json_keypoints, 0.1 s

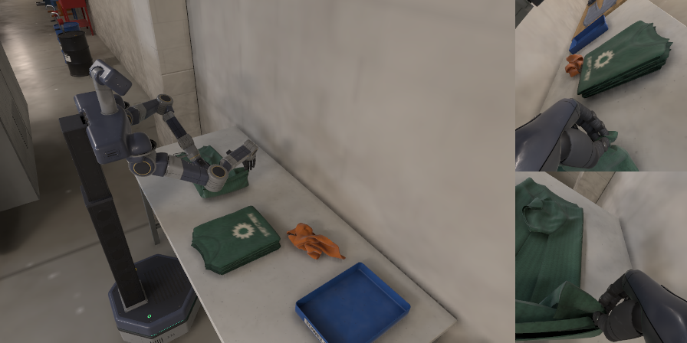R 629 -54 118, 0 0 -100, 42 91 0, 0, tips 15 44 122, 17 59 126, 3 56 124, -12 52 121, -27 54 109. L 379 -54 117, 1 -4 -100, -35 94 -4, 0, tips 16 -47 121, 20 -61 126, 4 -57 125, -13 -53 122, -28 -55 109. Base. Camera -102 -1426 1231, 41 70 -59, 86 -51 -1
{"right": {"points": [628.6, -53.7, 237.8, 624.7, -63.1, 117.8, 633.1, -44.9, 117.7], "thumb": [14.9, 43.8, 122.3], "index": [16.8, 58.5, 125.5], "middle": [3.2, 56.4, 124.3], "ring": [-12.4, 51.6, 121.4], "little": [-27.3, 53.5, 109.4]}, "left": {"points": [377.9, -50.0, 237.2, 375.6, -44.8, 116.9, 382.6, -63.6, 117.6], "thumb": [16.5, -46.9, 121.4], "index": [20.1, -61.2, 125.9], "middle": [4.0, -57.4, 124.6], "ring": [-12.6, -53.4, 121.9], "little": [-28.0, -55.3, 108.9]}, "base": [0.0, 0.0, 0.000]}

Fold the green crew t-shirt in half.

{"right": {"points": [628.5, -51.8, 239.8, 624.6, -61.2, 119.9, 633.0, -43.0, 119.8], "thumb": [19.2, 71.1, 107.6], "index": [19.6, 38.7, 117.4], "middle": [4.2, 49.1, 120.6], "ring": [-12.5, 52.0, 121.4], "little": [-27.1, 53.9, 109.4]}, "left": {"points": [377.7, -48.0, 239.0, 375.4, -42.9, 118.7, 382.3, -61.6, 119.4], "thumb": [19.6, -71.8, 107.3], "index": [19.7, -40.2, 117.6], "middle": [4.6, -49.5, 120.8], "ring": [-12.6, -54.2, 121.9], "little": [-27.9, -55.8, 108.9]}, "base": [0.1, 0.0, 0.000]}
